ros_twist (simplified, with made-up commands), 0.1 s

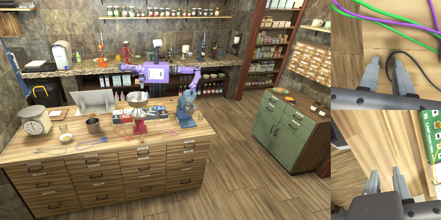R 518 -137 237, -1 3 -100, 100 3 0, 27. L 461 436 19, 0 0 -100, 7 -100 0, 27. Base. Camera 2428 117 1128, -85 0 -53, 0 100 1

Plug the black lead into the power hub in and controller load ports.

right_twist: {linear: {x: 0.000, y: 0.000, z: 0.000}, angular: {x: 0.00, y: 0.00, z: 0.00}}
right_gripper: {position: 0.027}
left_twist: {linear: {x: 0.002, y: 0.000, z: 0.107}, angular: {x: 0.00, y: 0.00, z: 0.00}}
left_gripper: {position: 0.027}
cmd_vel: {linear: {x: 0.000, y: 0.000}, angular: {z: 0.00}}
